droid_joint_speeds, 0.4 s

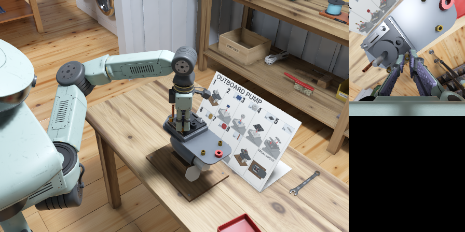R joints -60 107 71 105 69 103 -12, 675 32 261, 0 0 -100, -62 -79 0, 12. Torso joints 618. Base. Camera 112 -639 1008, 48 61 -63, 79 -61 0

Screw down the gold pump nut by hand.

[0.00, -0.01, 0.00, 0.01, 0.01, -0.01, 2.22, 1.00, 0.004, 0.000, 0.000, 0.000]
